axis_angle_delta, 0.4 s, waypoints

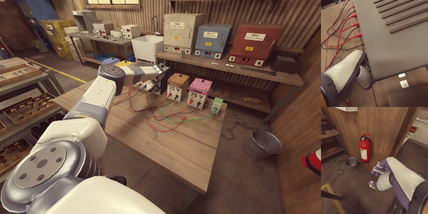R 525 -288 303, 42 28 -86, 55 -84 0, 22, tips 15 29 124, 21 65 126, 4 65 125, -12 66 122, -28 68 109. L 692 549 36, 39 -18 -90, 22 -93 28, 0, tips 15 -36 106, 19 -57 108, 7 -45 63, -10 -43 56, -22 -42 51. Base. Head 39 41. Camera 115 53 548, 59 47 -66, 62 -78 0

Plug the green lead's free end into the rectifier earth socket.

right position: 0.0 0.0 0.0; gripper: 2.1; thumb: 0.0 0.0 0.0; index: 0.0 0.0 0.0; middle: 0.0 0.0 0.0; ring: 0.0 0.0 0.0; little: 0.0 0.0 0.0
left position: -0.4 -0.1 0.4; rotation: 0.66 0.51 -0.55 0.3; gripper: 1.0; thumb: -0.1 0.8 0.1; index: -0.2 -0.8 0.0; middle: 0.0 0.0 0.2; ring: 0.0 0.1 0.2; little: 0.1 0.1 0.0
